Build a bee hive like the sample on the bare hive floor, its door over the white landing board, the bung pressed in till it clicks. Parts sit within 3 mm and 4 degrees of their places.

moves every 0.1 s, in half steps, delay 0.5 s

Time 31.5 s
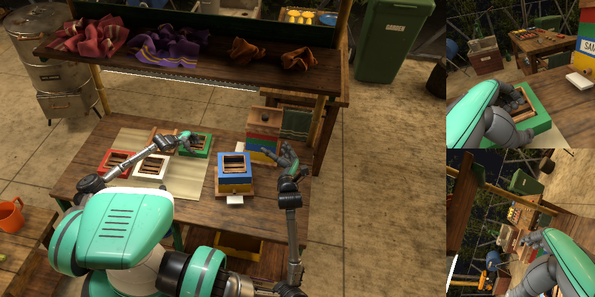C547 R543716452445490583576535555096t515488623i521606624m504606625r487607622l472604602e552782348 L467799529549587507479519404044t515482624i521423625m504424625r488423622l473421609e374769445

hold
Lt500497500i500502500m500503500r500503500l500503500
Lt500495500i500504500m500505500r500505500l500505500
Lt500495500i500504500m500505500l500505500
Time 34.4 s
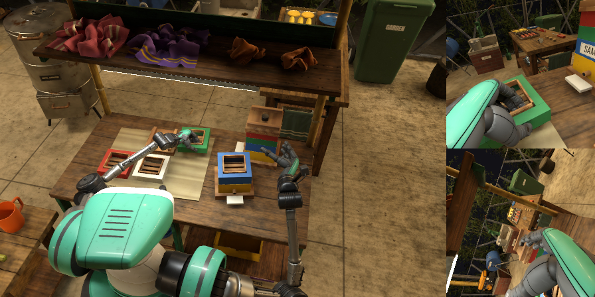C547 R543716452445490583576535555096t515488623i521606624m504606625r487607622l472604602e552782348 L467794528549587506480518404020t516473624i521437625m504441626r488445622l473444609e374767446

L499486497
L501470496e496484505
L508442490502498501500e497474508
L516422480e503470510
L529410466500496500500e509470510
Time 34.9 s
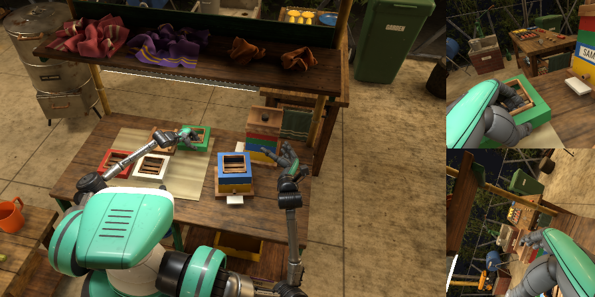C547 R543716452445490583576535555096t515488623i521606624m504606625r487607622l472604602e552782348 L467793528549587506480518404019t516473624i521437625m504441626r488445622l473443609e374767446

L541410451500496500500
L554418439499496502500
L560428430499496502500
L567442422499496502500
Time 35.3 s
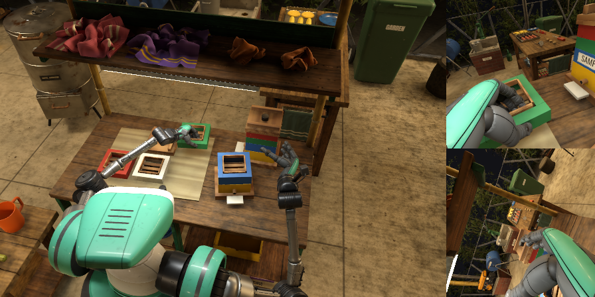C547 R543716452445490583576535555096t515488623i521606624m504606625r487607622l472604602e552782348 L469783527549587507481519404019t516473624i521437625m504441626r488445622l473443609e374763447

L568452418502496501500
L571462415502496501500t499473491m501511494l501501500e547480505
L573472416499496502500e552480502
L576480415499496502500e560484499
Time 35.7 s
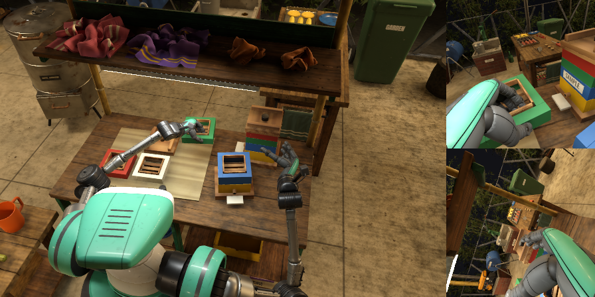C547 R543716452445490583576535555096t515488623i521606624m504606625r487607622l472604602e552782348 L477769517548587508484518403019t516473624i521437625m504441626r488445622l473443609e377758449

L575490412499496502500e565490496
L575500412499496502500e565492492
L572516413499496502500
L563530425
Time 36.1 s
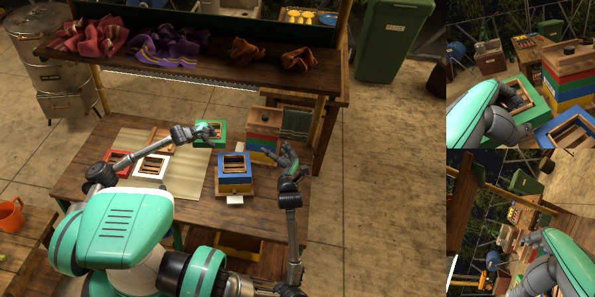C547 R543716452445490583576535555096t515488623i521606624m504606625r487607622l472604602e552782348 L492759499548587511488519403019t516473624i521437625m504441626r488445622l474443609e388754450

L552544440502498501500
L530542464502498501500
L514532484500498500500
L502518494
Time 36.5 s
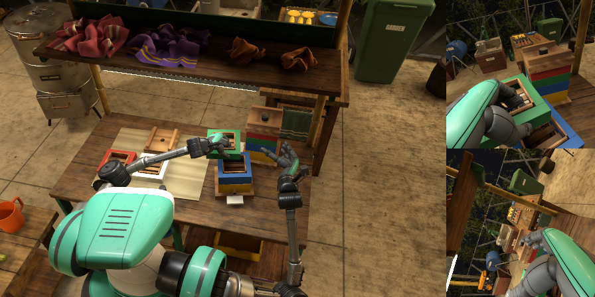C547 R543716452445490583576535555096t515488623i521606624m504606625r487607622l472604602e552782348 L505759484547588511490518402019t516473624i521437625m504441626r488445622l474443609e398752449

hold
L498498499
hold
Lm501512494l499501499
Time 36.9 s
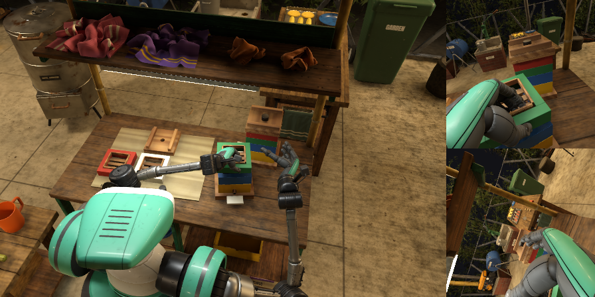C547 R543716452445490583576535555096t515488623i521606624m504606625r487607622l472604602e552782348 L515766473547588513492519402019t516473624i521437625m504441626r488445622l474443609e407755446

hold
L500498500502498501500
L502500501500496500500
L502502501498494499500
L501508503
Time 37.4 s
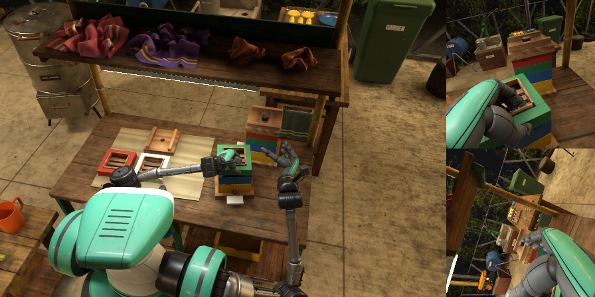C547 R543716452445490583576535555096t515488623i521606624m504606625r487607622l472604602e552782348 L515768473547588512492518402019t515473624i521437625m504441626r488445622l473443609e408756446

L501512503
L500514500
L501510498
L501506498
L498502499499498502500
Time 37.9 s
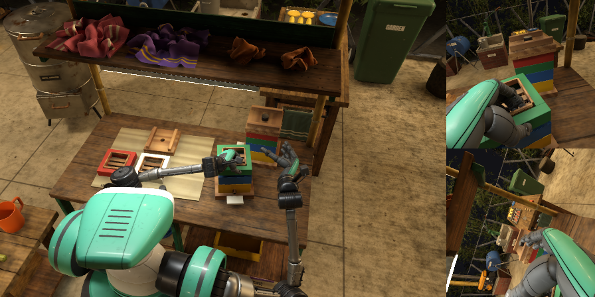C547 R543716452445490583576535555096t515488623i521606624m504606625r487607622l472604602e552782348 L515769473547587513495517402019t515473624i521437625m504441626r488445622l473443609e409757445

hold
Lm501513493l500501500
hold
hold
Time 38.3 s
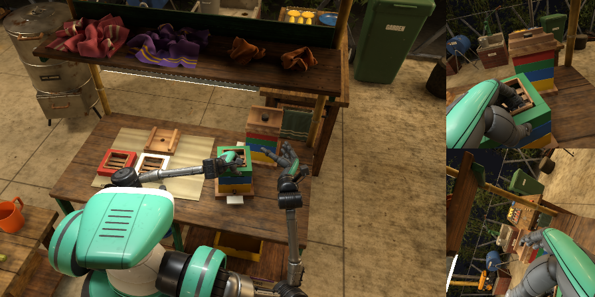C547 R543716452445490583576535555096t515488623i521606624m504606625r487607622l472604602e552782348 L515771474547587513495517402019t515473624i521437625m504441626r488445622l473443609e409758445

L501498498
Lt500486497i499508498m500507497l500501500
Lt500499500i500500501m499500500l499500500
Lt500501500i500499500m500499500r500499500l500499500
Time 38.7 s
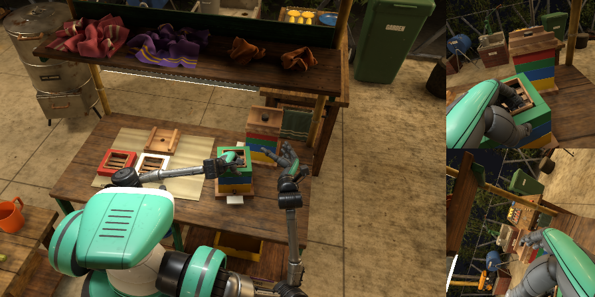C547 R543716452445490583576535555096t515488623i521606624m504606625r487607622l472604602e552782348 L515771474546588513496517401019t515473624i521437625m505441626r488445622l474442609e409758445

Lt500501500i500498500m500499500r500498500l500498500
Lt500501499i500498499m501498499r500497500l500497500
Lt500502499i500497499m500498499r500496500l500497500
Lt500506500i500492500m500488499r500489500l500488500
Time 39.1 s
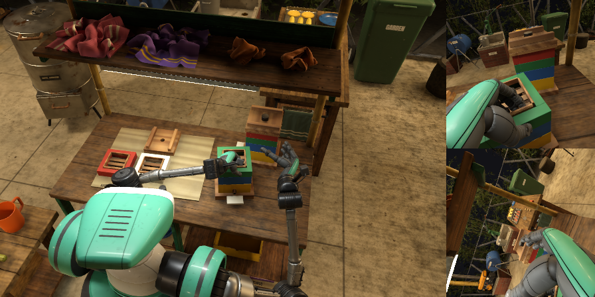C547 R543716452445490583576535555096t515488623i521606624m504606625r487607622l472604602e552782348 L515771474546588513496517401020t515474625i521437625m505441626r488445622l474442609e409758445

Lt500508500i500489500m500484499r500485500l500487501
Lt500505500i500492500m500489499l500488500
Lm499496500r500491500l499492499
Lt500499500l499495499
hold
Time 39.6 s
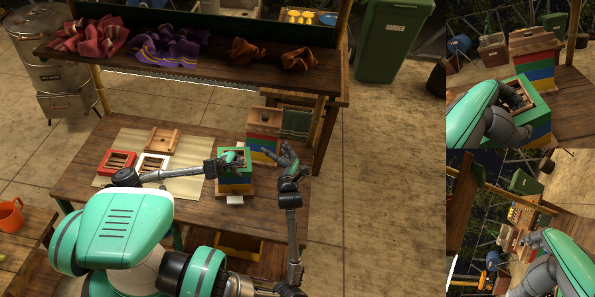C547 R543716452445490583576535555096t515488623i521606624m504606625r487607622l472604602e552782348 L515771474546588513496517402026t515477624i521434625m505437626r488442622l474439609e409758445

hold
hold
L498488499e499488504
L498474499
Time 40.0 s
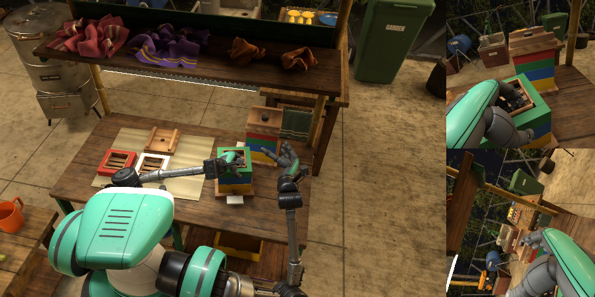C547 R543716452445490583576535555096t515488623i521606624m504606625r487607622l472604602e552782348 L515771473546588513496517402045t515483624i521424625m505423625r488426622l473424609e409758445

L488458504
L473454509501502498500
L446466521499502496500
L421486531498502495500
L401500538496504492500e396520515
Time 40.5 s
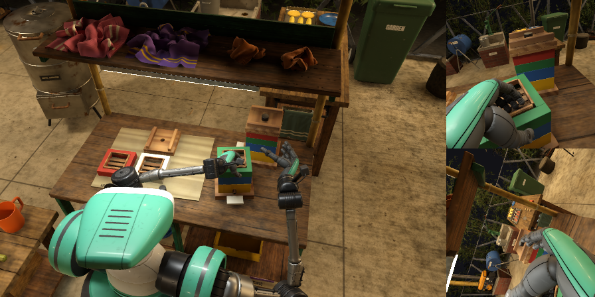C547 R543716452445490583576535555096t515488623i521606624m504606625r487607622l472604602e552782348 L515770473546588513496517402044t515482624i521424625m504423625r488424622l473421609e409757445

L393506542497506490500e384522509
L391508541495504490500e381522499
L391512541495504492500e387522489
L391512541495504492500e388518480
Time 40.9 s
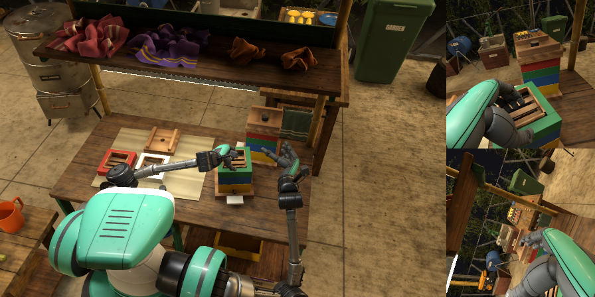C547 R543716452445489583576535555096t515488623i521606624m504606625r487607622l472604602e552782348 L508763476548587513496517402044t515482624i521424625m504423625r488424622l473421609e405755447

L391514543496506492500e391514473
L391514541496504492500e395508466
L391514541496504494500e401502462
L391514541496504494500e407496458
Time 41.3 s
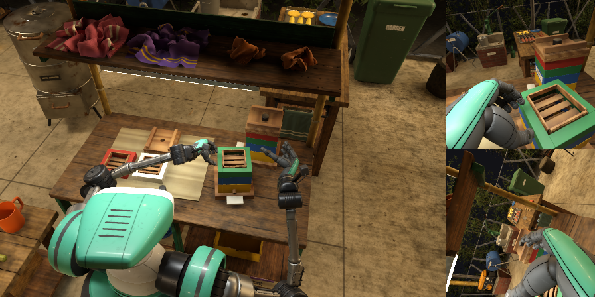C547 R542716452445490583576535555096t515488623i521606624m504606625r487607622l472604602e552782348 L487764484553584509494514401044t515482624i521424625m504423625r488424622l473421609e383759449

L391516543496504494500e415492454
L392516544496504494500e422488452
L393518542496504494500e432484454
L393520542
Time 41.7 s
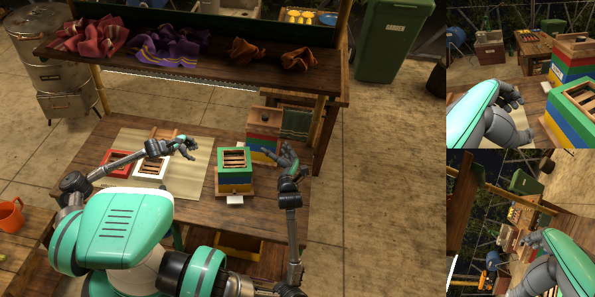C547 R543716452445490583576535555096t515488623i521606624m504606625r487607622l472604602e552782348 L463767494558581504491511401044t515482624i521424625m504423625r488424622l473421609e355762442

L392518544497502497500
L393522542497504497500
L393522542497504497500
L394524540496504499500
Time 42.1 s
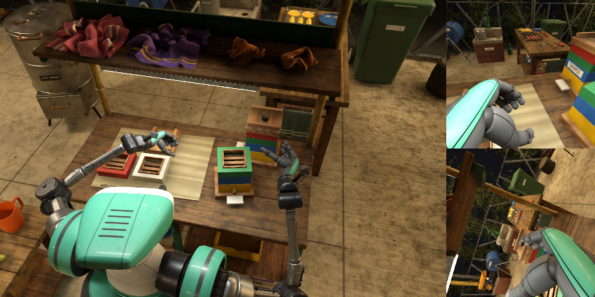C547 R543716452445490583576535555096t515488623i521606624m504606625r487607622l472604602e552782348 L444771501561579500488509401044t515482624i521424625m504423625r488424622l473421609e343761435

L394526540
L396528541497504501500
L396532541497504501500
L398536541497504501500
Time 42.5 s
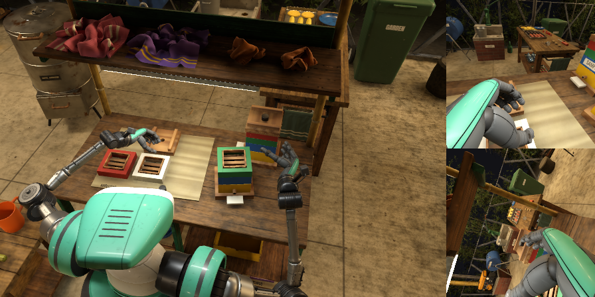C547 R543716452445490583576535555096t515488623i521606624m504606625r487607622l472604602e552782348 L422775509563578496486507401044t515482624i521424625m504423625r488424622l473421609e332758426

L401542538497502501500e509510510
L413546534497504501500e514510514
L426548528
L453544519497502501500
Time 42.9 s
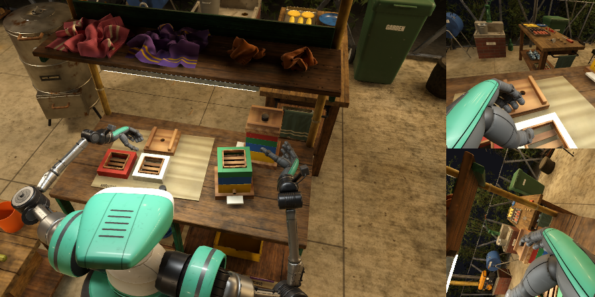C547 R543716452445490583576535555096t515488623i521606624m504606625r487607622l472604602e552782348 L401781517563578492483504402044t515482624i521424625m504423625r488424622l473421609e328757422

L475534510
L492518504
hold
hold
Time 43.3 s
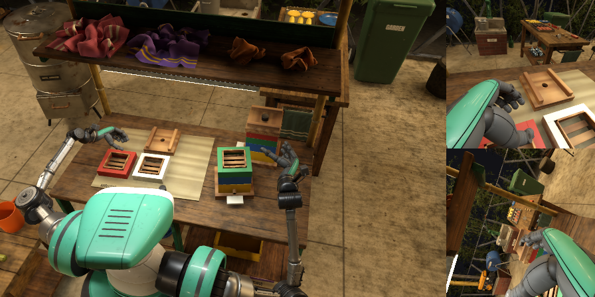C547 R543716452445490583576535555096t515488623i521606624m504606625r487607622l472604602e552782348 L382789525562577489480501402044t515482624i521424625m504423625r488424622l473421609e330759423

hold
hold
L501510498
L503520499500502500500
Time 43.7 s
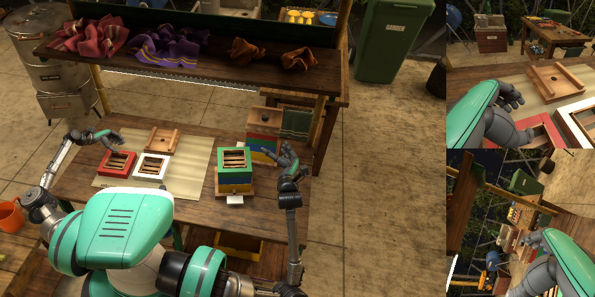C547 R543716452445490583576535555096t515488623i521606624m504606625r487607622l472604602e552782348 L377795527562578487480500402044t515482624i521424625m504423625r488424622l473421609e333761425

L503538497
L505546498
L503544497
L501530498
hold
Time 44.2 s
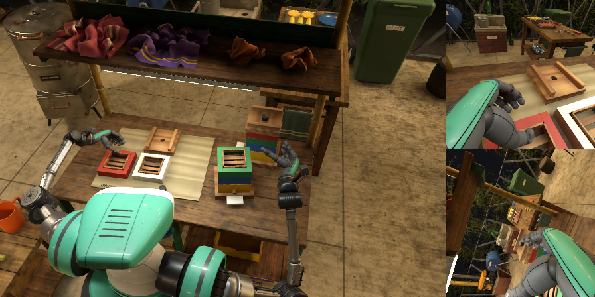C547 R543716452445490583576535555096t515488623i521606624m504606625r487607622l472604602e552782348 L378797527562578487479500402044t515482624i521424625m504423625r488424622l473421609e333762425

L500504500
hold
Lt500495500i500504500m500505500r500505500l500506500
hold
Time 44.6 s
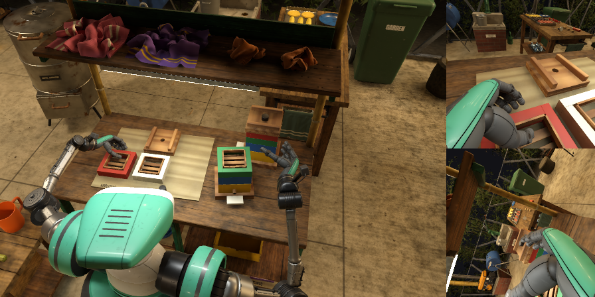C547 R543716452445490583576535555096t515488623i521606624m504606625r487607622l472604602e552782348 L378805526562578487479500402044t515482624i521424625m504423625r488424622l473421609e334765425

Lt500495500i500504500m500505500r500505500l500506500
Lt500496500i500504500m500505500r500505500l500505500
Lt500496500i500504500m500505500r500505500l500505500
Lt500496500i500504500m500505500r500506500l500505500
Lt500496500i500504500m500505500r500506500l500505500
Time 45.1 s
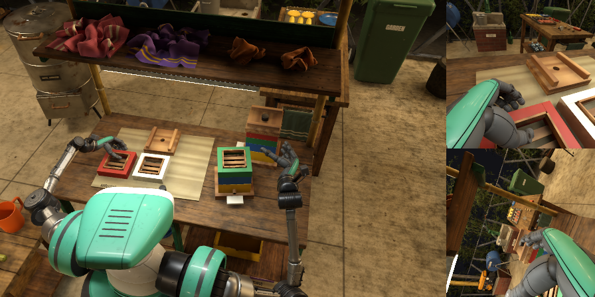C547 R543716452445490583576535555096t515488623i521606624m504606625r487607622l472604602e552782348 L378806526562578487479500402042t515481624i521425625m504425625r488425622l473423609e334765425

Lt500496500i500504500m500505500r500506500l500504500
Lt500501500i500504500m500501500r500501500l500504500
Li500504501m500499500l500504500
Lt500498499i499500500m500501499r500502499
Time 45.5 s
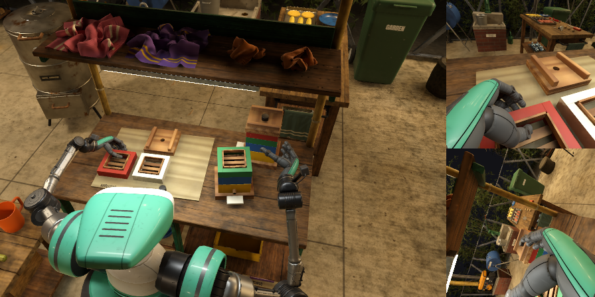C547 R543716452445490583576535555096t515488623i521606624m504606625r487607622l472604602e552782348 L378806526562578487479500402029t515475624i521430625m504432625r488432622l473431609e334765425

Lt500487497i499504498m500504498
Lt501477494i499509497m500507498r500503499
Lt502471490i500513495m501508497r500504499
L500494500i500513496l500501500
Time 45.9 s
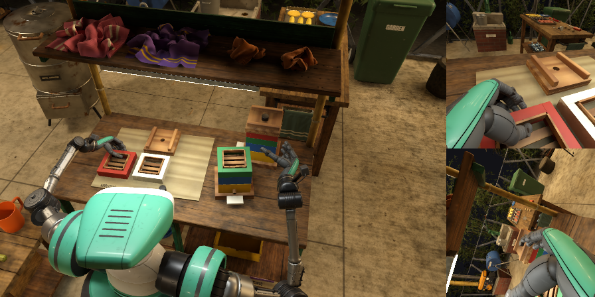C547 R543716452445490583576535555096t515488623i521606624m504606625r487607622l472604602e552782348 L378806526562578487479500402024t515475625i521435625m504435626r488437622l473437609e334765425

L500484500m501509497
L500464500r501505499
L501444498l500502500
L501440498
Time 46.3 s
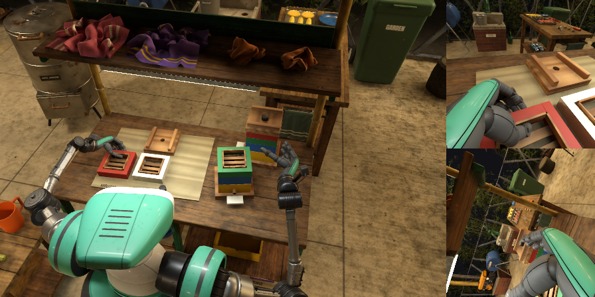C547 R543716452445490583576535555096t515488623i521606624m504606625r487607622l472604602e552782348 L378806526562578487479500402021t515472624i520436625m504436625r487437622l473439609e334765425

L501452498
L500470500
hold
hold
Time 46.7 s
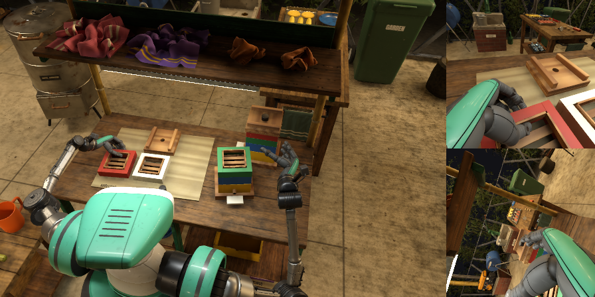C547 R543716452445490583576535555096t515488623i521606624m504606625r487607622l472604602e552782348 L378803526562578487479500402020t516472624i521436625m504437625r487438622l473439609e333764425

hold
hold
L503486497
L511470498497500501500
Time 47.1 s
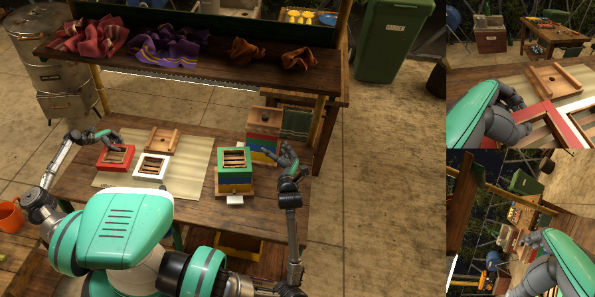C547 R543716452445490583576535555096t515488623i521606624m504606625r487607622l472604602e552782348 L378794526562578487479501402020t516472624i521436625m505437625r488438622l472440609e332761425

L532450495
L555438488e496478501
L581432483500498500500m500508497r500505498l502501499e496478501
L597436480498496499500e503480510
L606444479e512492515
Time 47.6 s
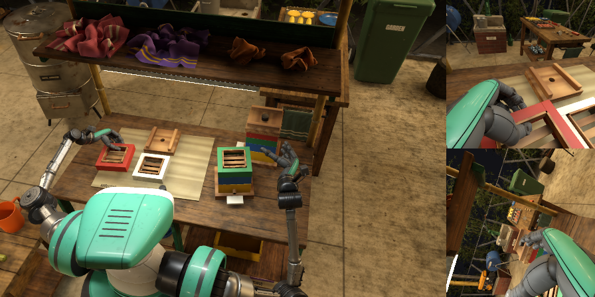C547 R543716452445490583576535555096t515488623i521606624m504606625r487607622l472604602e552782348 L378793526562578487479501402020t516472624i521436625m505437625r488438622l472440609e332761425

L608448480498498499500l500499500
L609454480497498501500
L610456478497496501500
L613460477t501473490l499499500
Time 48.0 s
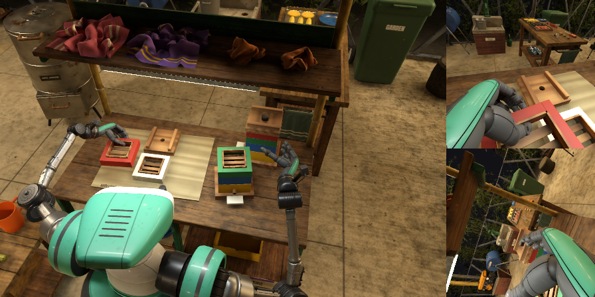C547 R542716452445490583576535555096t515488623i521606624m504606625r487607622l472604602e552782348 L388782524561578487480500402020t516472624i521436625m504437625r488438622l473440609e331757426

L613462477500496500500
L613466477
L613466477498496499500
L615468478e564488540
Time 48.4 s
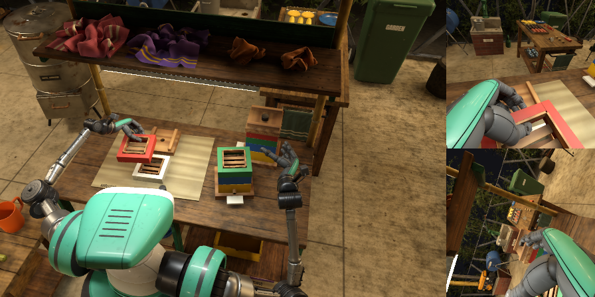C547 R543716452445490583576535555096t515488623i521606624m504606625r487607622l472604602e552782348 L412771520561578488482499402020t516472624i521436625m504437625r487438622l474439609e337756431

L615470478497496501500
L615472478
L615474476
L615478476500496500500
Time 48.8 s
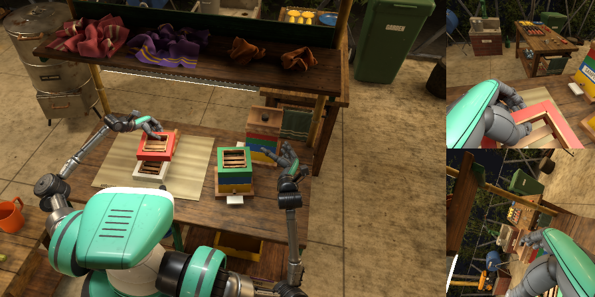C547 R543716452445490583576535554096t515488623i521606624m504606625r487607622l472604602e552782348 L435763516561578490485500401020t516472624i521436625m504437625r487438622l473438609e347756439

L615480478
L616482479497496501500e593474519
L617484477497496501500
L617490477
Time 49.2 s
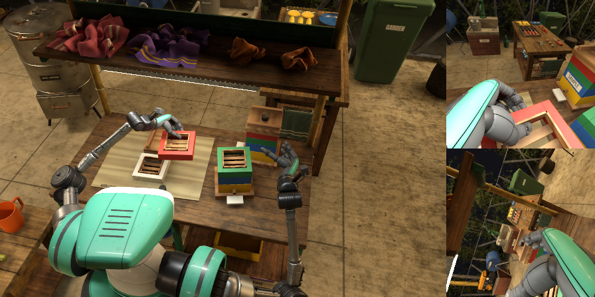C547 R543716452445490583576535554096t515488623i521606624m504606625r487607622l472604602e552782348 L458757511561579491487499401020t516472624i521436625m504437625r487438622l473438609e362753447

L615498476500496500500
L606508479
L592518480498496499500
L562526487
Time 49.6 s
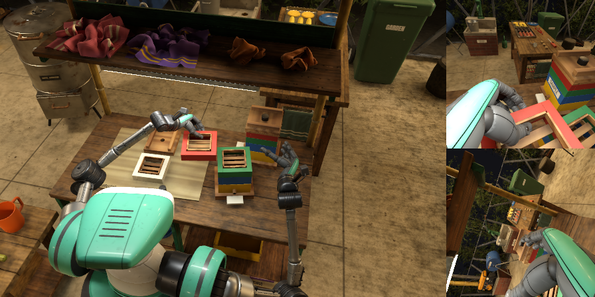C547 R543716452445490583576535554096t515488623i521606624m504606625r487607622l472604602e552782348 L479754507561579492489498401020t516472624i521436625m504437625r487438622l473438609e376751450

L532524493500498500500
L507518498
hold
Lt500473490
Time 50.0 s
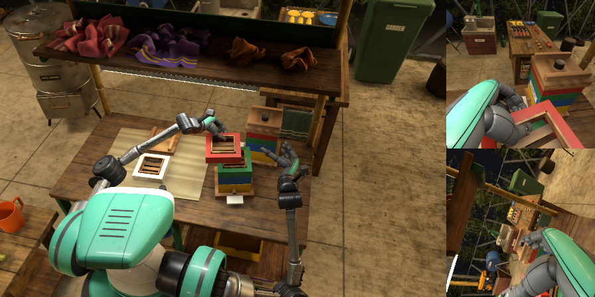C547 R543716452445490583576535554096t515488623i521606624m504606625r487607622l472604602e552782348 L502753503561579494492498400020t516472624i521436625m504437625r487438622l473438609e396747450

hold
hold
L499506502500498500500e496498501
L501514504503498499500e496502501
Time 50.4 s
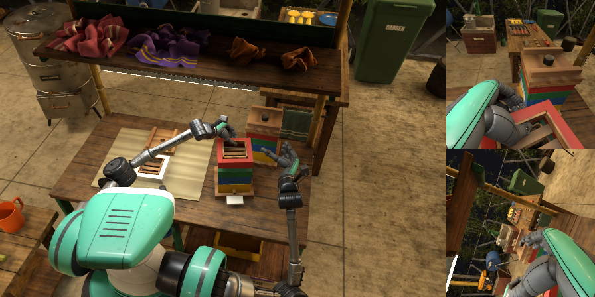C547 R543716452445490583576535555096t515488623i521606624m504606625r487607622l472604602e552782348 L511758501561579494493498400020t516472624i521436625m504437625r487438622l473438609e404748448

L501520504
L500520500
L498518499
L498512499
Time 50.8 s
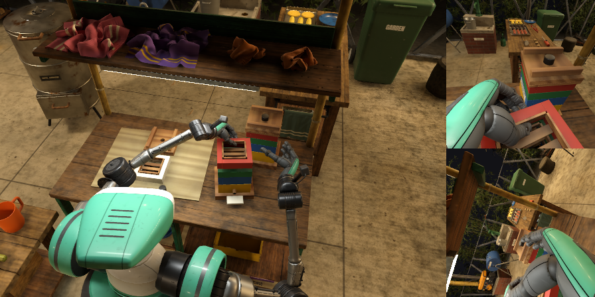C547 R543716452445490583576535555096t515488623i521606624m504606625r487607622l472604602e552782348 L511758501561579494493498400020t515472624i521436625m504437625r487438622l473438609e403748448

hold
hold
L500502500
hold
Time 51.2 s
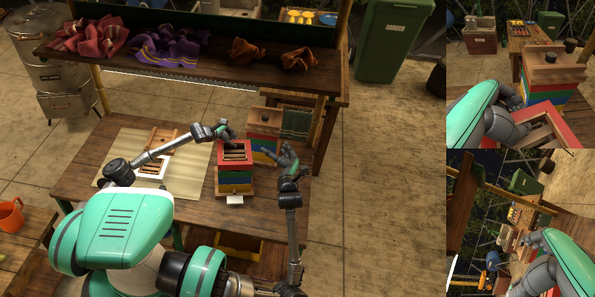C547 R543716452445490583576535555096t515488623i521606624m504606625r487607622l472604602e552782348 L511763502561579496494500400020t515472624i521436625m504437625r487438622l473438609e402750448

hold
L501500498
Lt500479494i500509498m500506498r501504499
L501500498500500500500t500493498i500503499m500502499r500501500
Lt500501500i500499500m500499500r500499500
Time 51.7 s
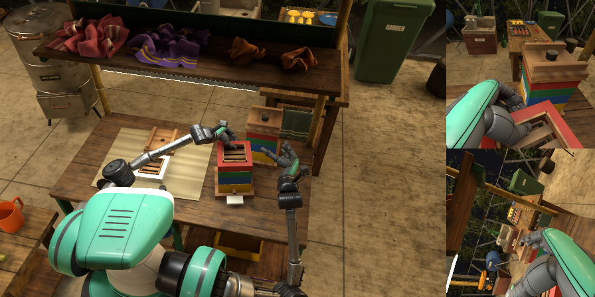C547 R543716452445490583576535555096t515488623i521606624m504606625r487607622l472604602e552782348 L511763502561579496494500400021t515472625i521436625m504437625r488438622l473438609e402750448

Lt500501500i500499500m500499500r500499500l500498500
Lt500501500i500498500m500498500r500498500l500497500
Lt500502500i500498500m500498500r500498500l500497500
Lt500505500i500494500m500494500r500493500l500493500
L500498500t500509500i500490500m500490500r500488500l500486500
Lt500507500i500492500
Lm500495500r500494499l500493500
hold
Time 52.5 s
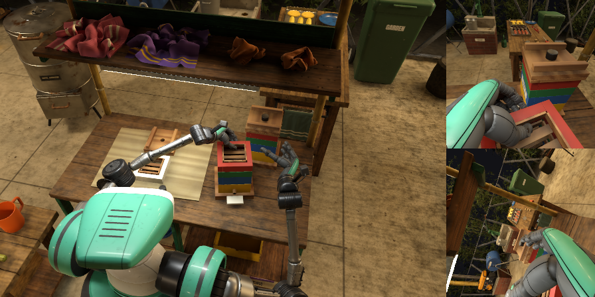C547 R543716452445490583576535555096t515488623i521606624m504606625r487607622l472604602e552782348 L511764502561579496494500400025t516474625i521434625m504435625r487436622l473437609e402750448

hold
hold
hold
L500486500
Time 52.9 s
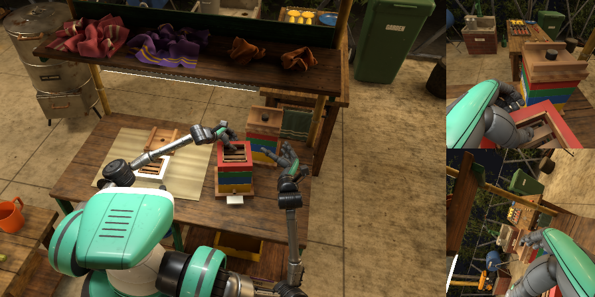C547 R543716452445490583576535555096t515488623i521606624m504606625r487607622l472604602e552782348 L511764502561579496494500400042t515482625i521425625m504426625r487425622l473424609e402750448

L498472499
L489458502
L471454504502498501500t500501500i500498500m500498500r500498500l500498500
L443466509503490503500t500502500m500497500l500497500
L419482511505480504500i500498500e436496511
L401496515507474505500e422502510
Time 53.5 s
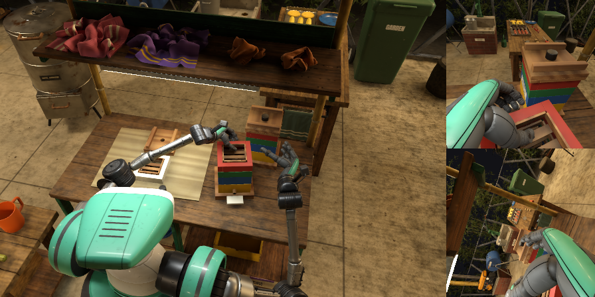C547 R543716452445490583576535555096t515488623i521606624m504606625r487607622l472604602e552782348 L511763502561579496494500400044t515483625i521424625m504424625r487423621l473422609e402750448

L394502517507470505500e420508505
L389506517507470505500e423508502
L389506517508470507500e424506498
L389508517507468509500e430506494
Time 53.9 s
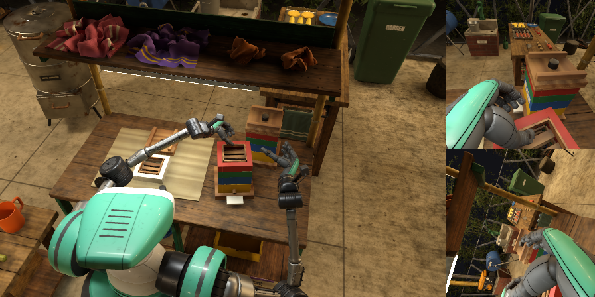C547 R543716452445490583576535555096t515488623i521606624m504606625r487607622l472604602e552782348 L506755503561579499496501400046t515484625i521422625m504422625r487422621l473420609e399747449

L389510517505468508500e435504491
L389508519505468508500e434498489
L389510519505468508500
L389508519505468510500
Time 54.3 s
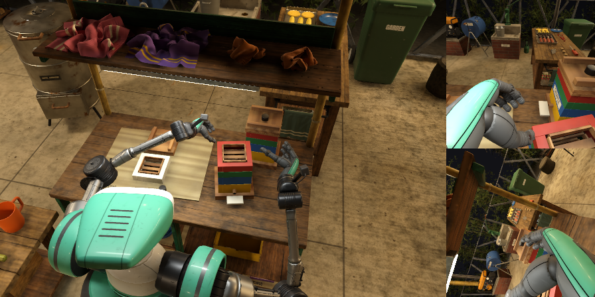C547 R543716452445490583576535555096t515488623i521606624m504606625r487607622l472604602e552782348 L482755507557580517519507402048t515485625i521422625m504421625r487421621l473419609e379748450

L391510520504468512500
L391512520504468512500
L391512518502468511500e454498481
L391510518502468511500e456492482
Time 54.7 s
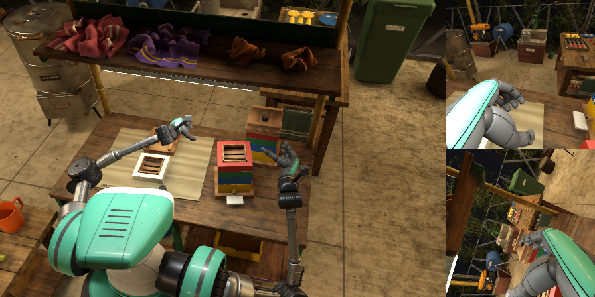C547 R543716452445490583576535555096t515488623i521606624m504606625r487607622l472604602e552782348 L459757511548582532539513409048t515485625i521422625m504421625r487421621l473419609e366749448

L391510520502468513500e462494482
L392512520500468513500e466496483
L392510520500468513500
L392514520497468514500
